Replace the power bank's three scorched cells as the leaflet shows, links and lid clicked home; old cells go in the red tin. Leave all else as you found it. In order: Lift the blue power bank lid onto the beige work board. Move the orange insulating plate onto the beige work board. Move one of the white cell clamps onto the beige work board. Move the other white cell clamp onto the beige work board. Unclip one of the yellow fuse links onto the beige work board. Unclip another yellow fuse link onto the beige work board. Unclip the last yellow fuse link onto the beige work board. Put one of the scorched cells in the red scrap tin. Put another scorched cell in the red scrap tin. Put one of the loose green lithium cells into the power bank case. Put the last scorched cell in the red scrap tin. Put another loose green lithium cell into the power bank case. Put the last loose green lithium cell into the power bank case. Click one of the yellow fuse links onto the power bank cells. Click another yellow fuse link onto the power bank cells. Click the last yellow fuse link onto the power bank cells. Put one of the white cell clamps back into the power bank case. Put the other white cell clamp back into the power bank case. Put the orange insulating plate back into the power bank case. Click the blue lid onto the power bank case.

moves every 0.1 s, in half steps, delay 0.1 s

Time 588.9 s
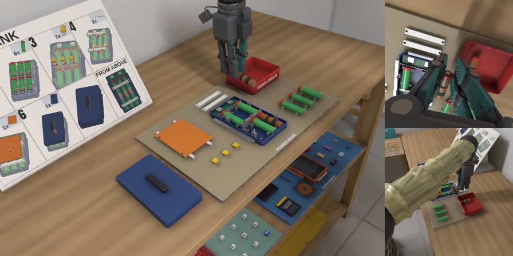C539 R516615453501600499573500569017e634547432

R522508590e506522510
R517512569e506520508
R511514543
R504510520
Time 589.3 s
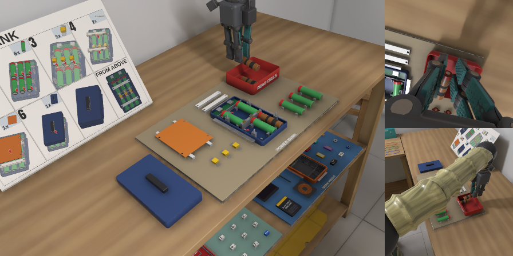C539 R521617470501600499573500569017e635551434

hold
hold
hold
R500498500
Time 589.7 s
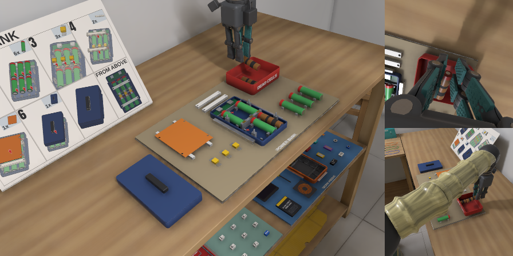C539 R521618472501600499573500569017e635551434

hold
R500504500
R499514498
R499526498
R500532500
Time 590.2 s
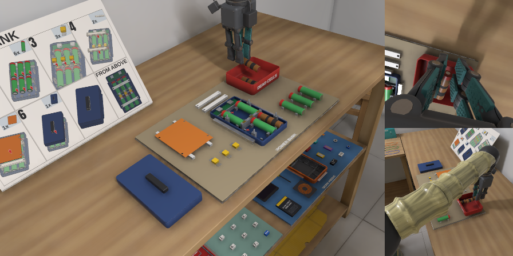C539 R521621472501600499573500569017e635552435

R500534500
R500532500e502518506
R501528497e503520507
R502520499e502510504
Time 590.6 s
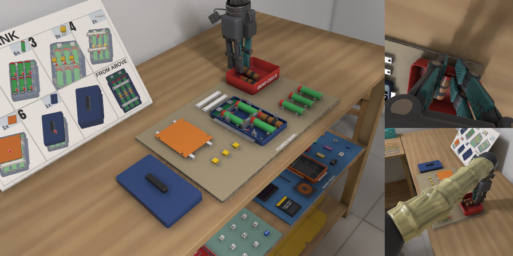C539 R521628472501600499573500569017e635556436

R500514500501500502510e501502502
R499512498503500501505e503500501
Re503504503
hold
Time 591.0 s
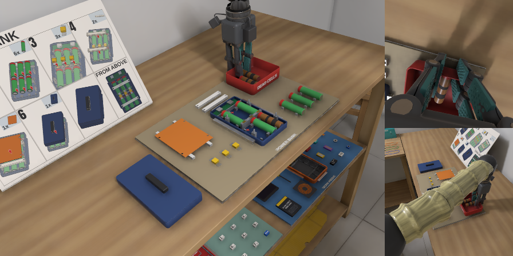C539 R521630472501600500573500569022e634557436

R500496500
hold
hold
R500490500
R500478500
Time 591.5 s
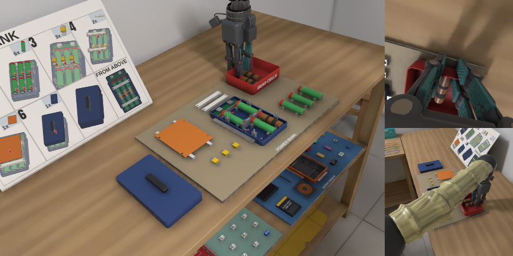C539 R521630472501600500573500569022e635556436

R500468500
R502464495500500500504
R513468475
R528474454e541474505
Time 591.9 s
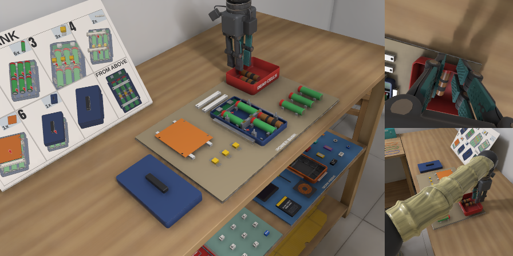C539 R522622469501600500573500569026e637551435

R542480435e558472509
R551488420e563466506
R553494413e564466504
R554498411e560474503
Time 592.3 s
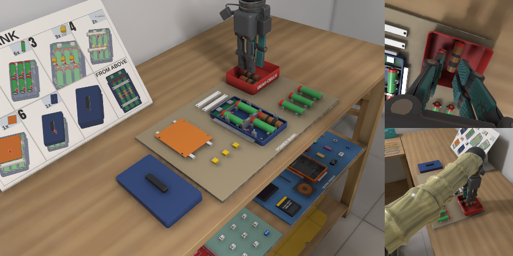C539 R531619456500600501573499569026e650544436

R555502412e555476501
R553504413e552478500
R552508416e545482499
R547512424e539488499
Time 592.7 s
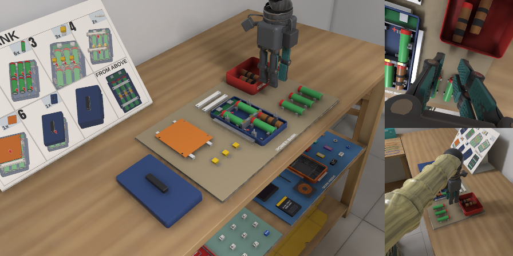C539 R544620434500600501573499569026e662539436

R535518442
R522518463
R509514481
hold
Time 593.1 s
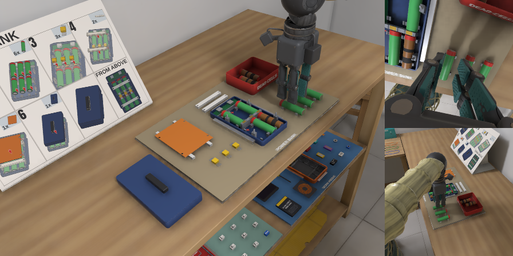C539 R549624425500600501573499569026e665538436

hold
hold
R500514500
R499526503
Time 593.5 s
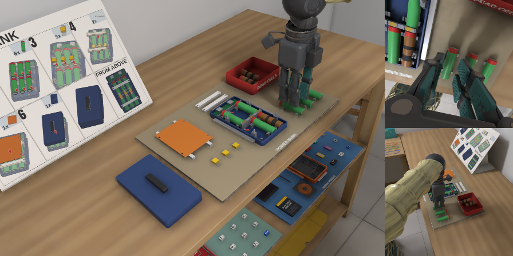C539 R549625426501600500573499569026e665538436

R499528503e495520509
R498520501
R499514498
R499508498
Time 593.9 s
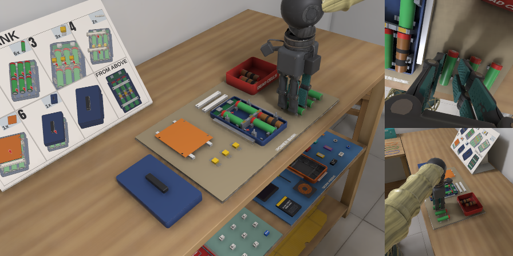C539 R549630426501600500573500569026e664541437

hold
hold
R500500500500500500484
hold
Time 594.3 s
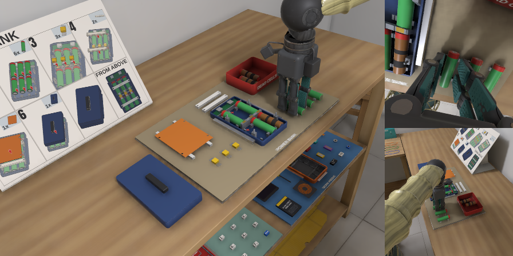C539 R549630426501600500573500569026e664541437

hold
hold
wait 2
R500492500
R497484499
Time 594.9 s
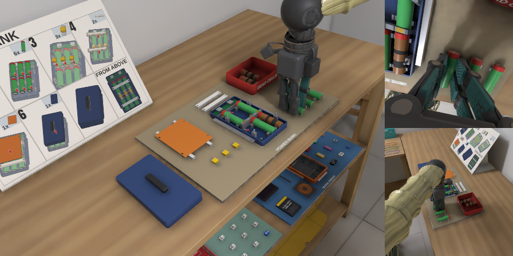C539 R549630426501600500573500569017e664541437

R492470497
R481460497
R455454495e463488489
R429458490e436494487
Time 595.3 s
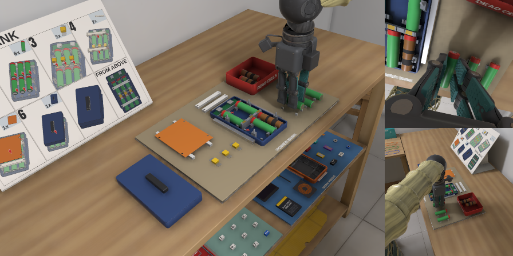C539 R546623426501600500573500569017e661538435

R411474489e418498484
R407486489500500500500e413504482
R411502489e417512482
R423514491e426516483
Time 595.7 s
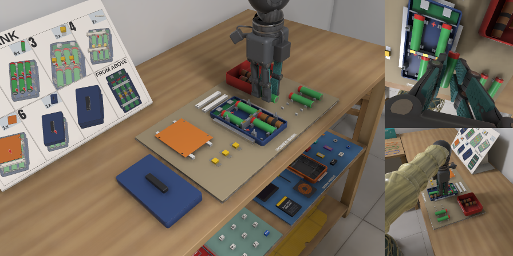C539 R527618424502600499573499569017e642539432

R445522492e446518490
R468524496
R487516499
hold
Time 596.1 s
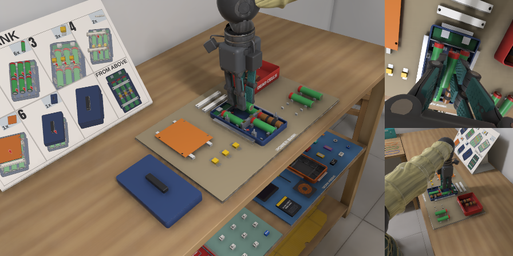C539 R516623422501600499573500569017e633542430

hold
hold
R500510500
R500518500
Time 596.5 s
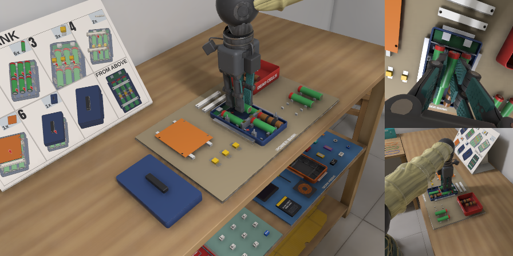C539 R516623422501600500573500569017e633542430

R501518497
R503512497
R502510499
R500512500
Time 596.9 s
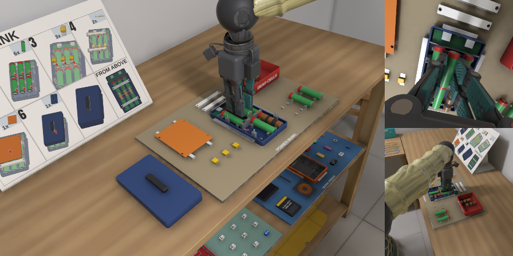C539 R516627422501600500573500569017e633543431

R500512500
R500510500e500510504
hold
R500510500
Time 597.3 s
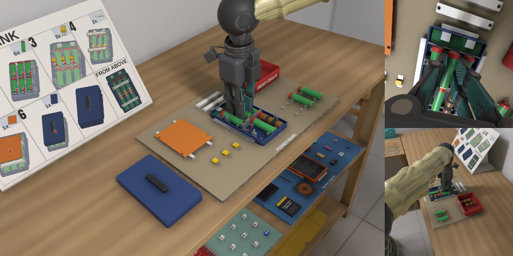C539 R516628422500600500573500569017e633544431

hold
hold
R500506500499500498510
R500502500499500498505
R500494500
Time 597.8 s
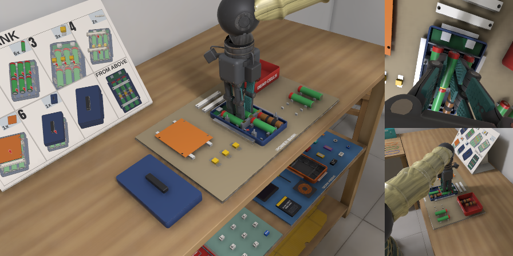C539 R516628422501600499573500568023e633544431

R500486500500500500500
R499474498
R505468496500500500478e507488497
R524474484e522484502
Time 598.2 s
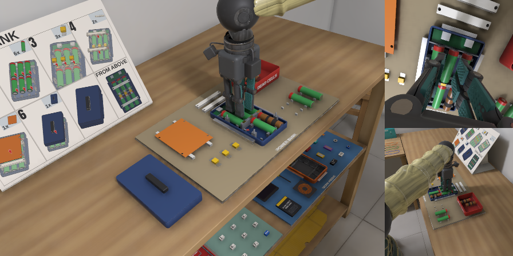C539 R516624422501600499573500568019e634541430

R545482468e541478505
R565488454e554474506
R577494445e563474506
R580502441e563476506
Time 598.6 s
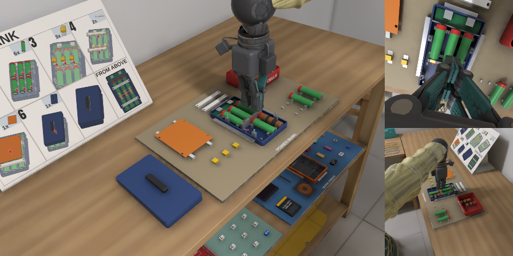C539 R527621414501600500573500568000e645536431

R578506444e559480506
R565514454e545490505
R545522466e528498506
R523528482e509508505
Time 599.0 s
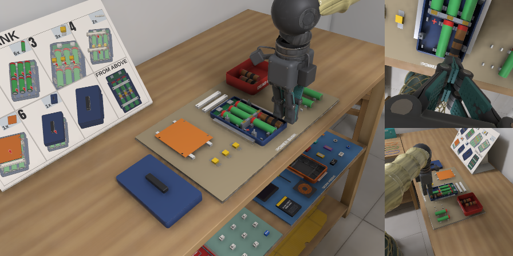C539 R542623403500600500573500568000e655533432

R505530496e498510505
R497524503e493512505
R495514504e495510504
hold
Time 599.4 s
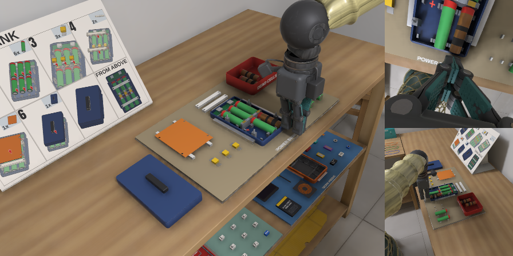C539 R544628402501600499573500568000e654535433

R500502500
hold
hold
R492500508
R485498515
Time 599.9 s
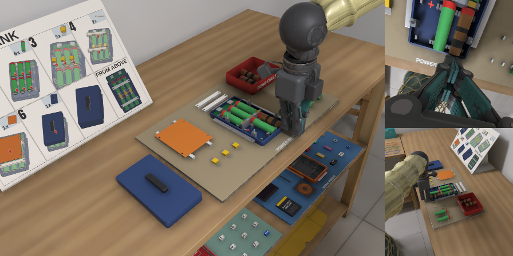C539 R543629403501600499573500568000e654536433

R488494512
R489490509
R490488508
R491484510
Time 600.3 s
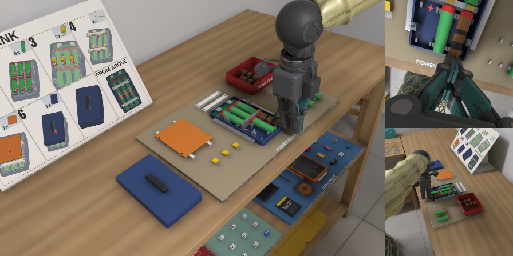C539 R543627403502600498573500569000e653535433

R491484510e506496500
R492488508e504498500
R501496502e506494500
R507506495503500503517e506496500
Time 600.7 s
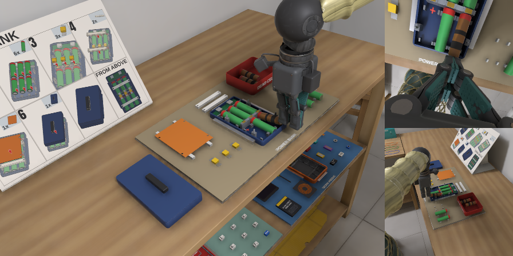C539 R543624403502600498573500569000e654534433

R506506493
hold
hold
R499500503
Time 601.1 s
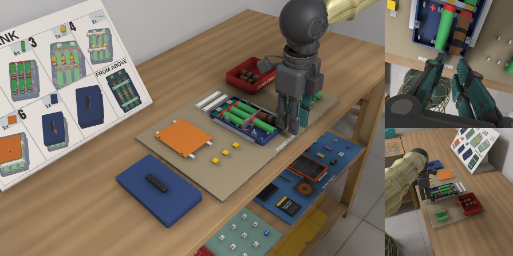C539 R543625403501600500573500569023e655534433

R486502514
R474504526
R478508520
R492512508
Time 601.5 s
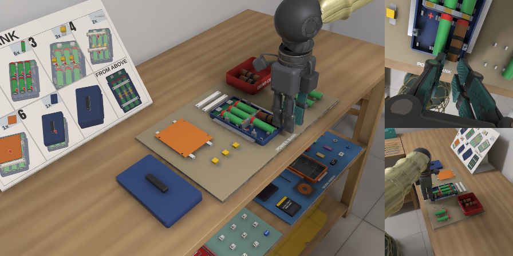C539 R540626407501600500573500569023e652535433

Re500510504
R501504497
R499504498
hold
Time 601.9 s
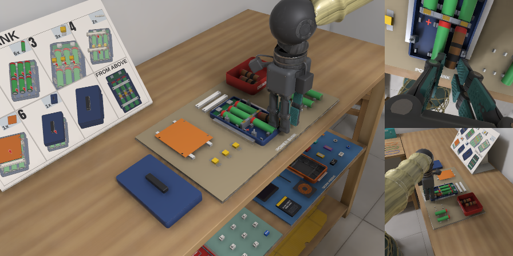C539 R540627407500600500573500569023e652536433

R500504500500500500486
hold
hold
hold
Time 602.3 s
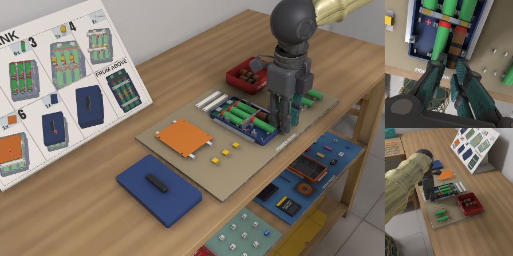C539 R540627407500600500573500568017e652536433

hold
hold
R499496498
R499490498
R500480500
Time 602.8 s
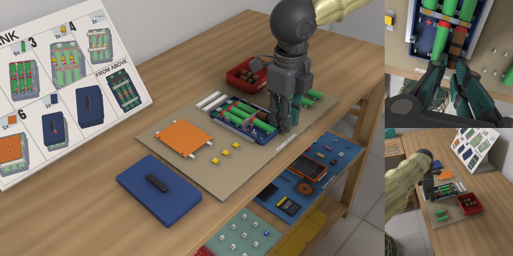C539 R540627407500600500573500569017e652536433

R500474500
R500468500
R499466503e507490497
R501466523e512498502
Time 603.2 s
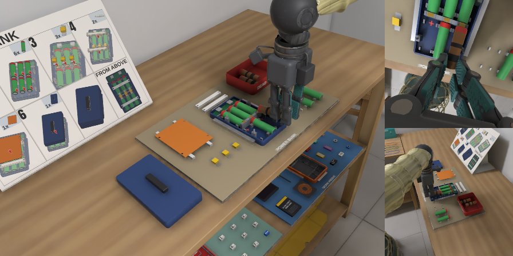C539 R540619407500600500573500569017e654533432

R503472549e517502504
R505478574e520508507
R504486589e522514511
R506492597e518518512
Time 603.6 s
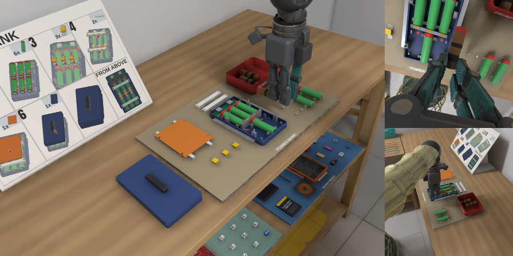C539 R541615424501600499573500569017e658535433

R504496598e514518512
R504500598e509520511
R506502597e506520510
R506506593e504522509
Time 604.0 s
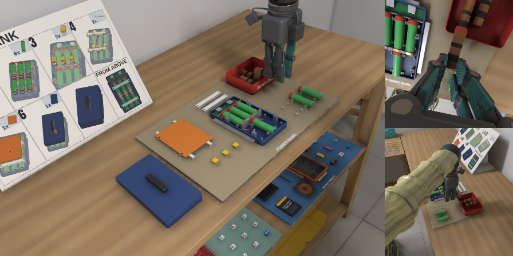C539 R542615446501600499573500569017e661539436

R504510583e499522509
R502514562e497518508
R502514540e496514506
R501510519
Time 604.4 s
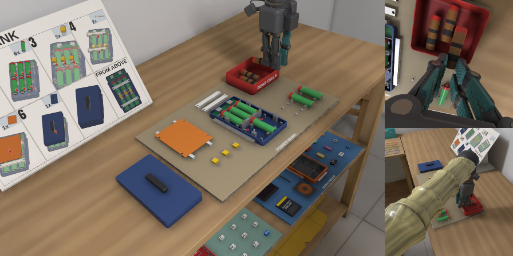C539 R543618458501600499573500568017e660544438

hold
hold
hold
hold
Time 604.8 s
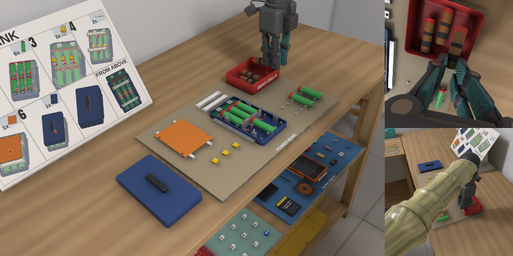C539 R543618458501600500573500568017e660544438

hold
R497508499
R497520497
R497532499
R498534501
R500532500
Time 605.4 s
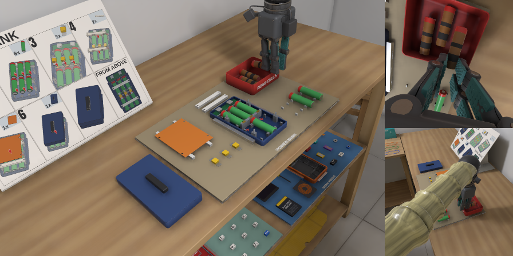C539 R543624458501600499573500568017e659546439

R499528498e500518506
R500522500
R500516500500500500510
R500512500499500498505
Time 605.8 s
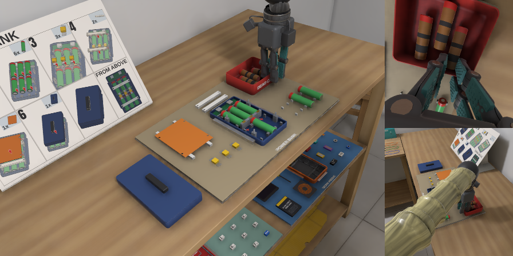C539 R543629458500600500573500569017e660548439

hold
hold
hold
hold
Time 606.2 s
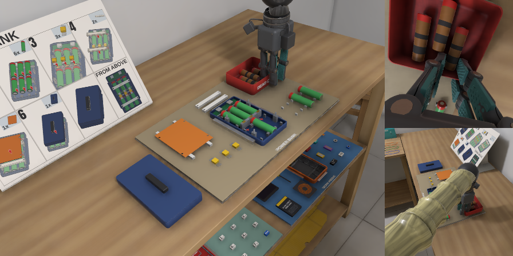C539 R543630458501600500573500569022e659549439

hold
R500490500
R500480500
R499470498
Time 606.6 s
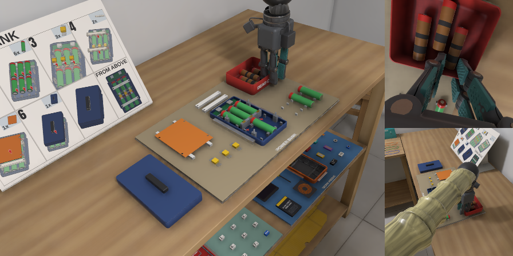C539 R543628458501600500573500569022e659548439

R502466495500500500504
R511470480500502500500e516484496
R524476460500504500500e532484498
R535486438500506500500e540478497
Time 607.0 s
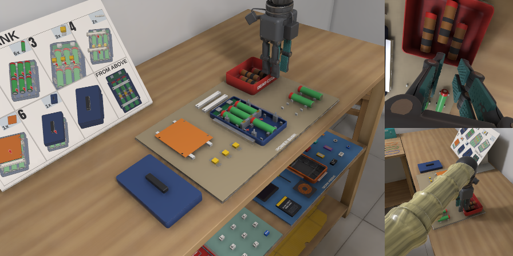C539 R545622454500600500574500567026e663544438

R543492426499510498500e543476495
R547498420499510498500e543476493
R546502423497510499500e543478493
R543506426498510501500e536482494
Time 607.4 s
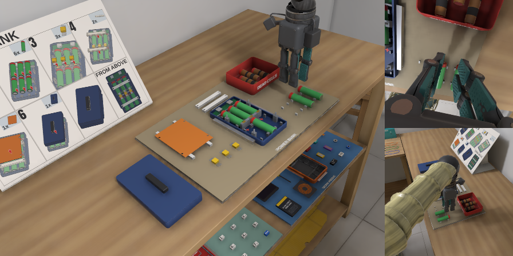C539 R556621435501600500579500561026e672538436

R539510432498508501500e530486494
R529514449497506499500e518494497
R519514468e511500500
R509510485
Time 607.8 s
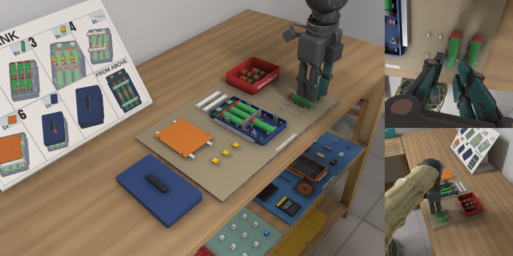C539 R561624425501600500581500558026e677536436

R502504495
hold
hold
R503500503500486500500
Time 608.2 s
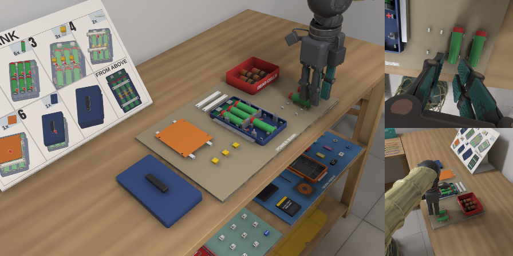C539 R561624425501600499581500558026e677537436

R507500506502472499500
R504500505502478499500
hold
hold
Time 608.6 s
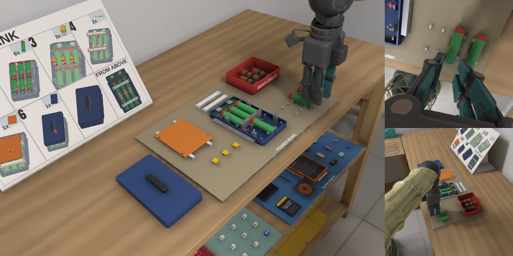C539 R562624426501600500572499569026e678537436

hold
R500512500e500514506
R500526500
R500530500
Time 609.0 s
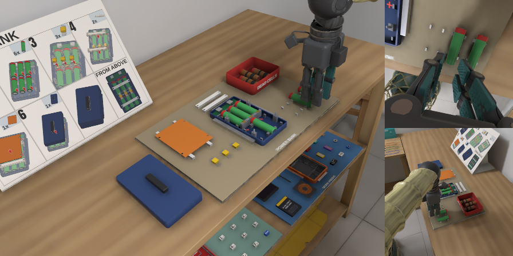C539 R562627426501600500573499569026e678539437

R500522500
R500512500
R500508500
hold
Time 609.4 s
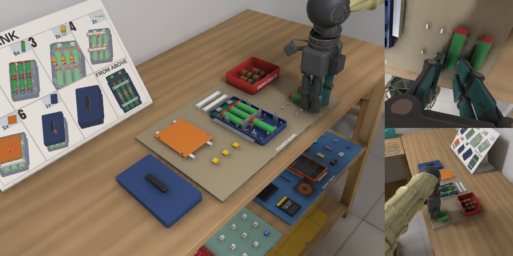C539 R562630426501600500572499569026e677540437

hold
R499498498500500500484
hold
hold
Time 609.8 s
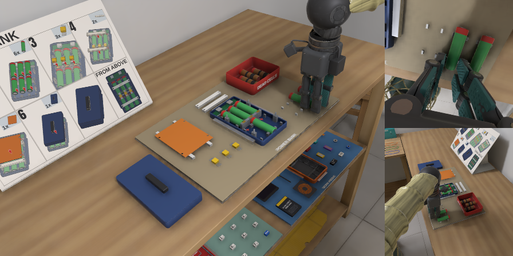C539 R562630426501600500573499569017e677540437

hold
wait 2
R500494500
R497486499
R490466491e498490496
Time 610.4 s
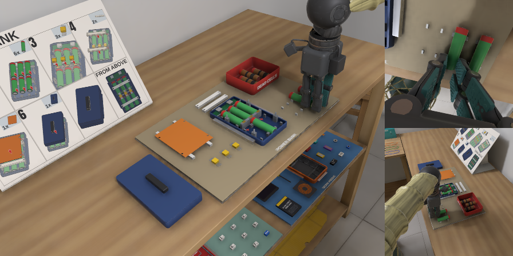C539 R562628426501600500573499569017e677539437

R478452479
R455452458
R432462439500502500500e430474483
R422482431e416486485
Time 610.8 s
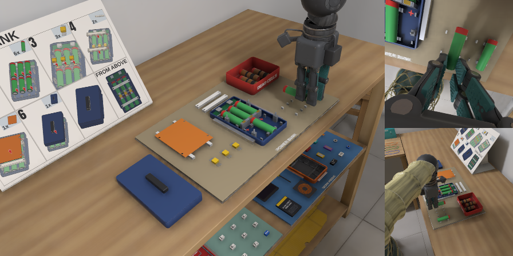C539 R553619418501600500573499569017e668534434

R425504434e417494487
R445520451e436502492
R466526471
R486518488
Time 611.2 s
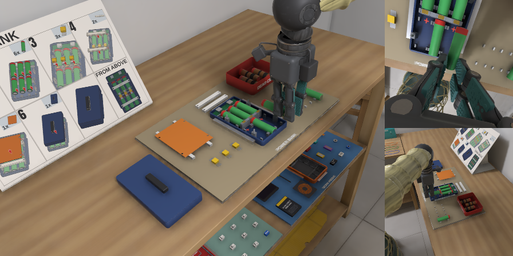C539 R540622407501600500573499568017e653534432

hold
hold
hold
R498508501
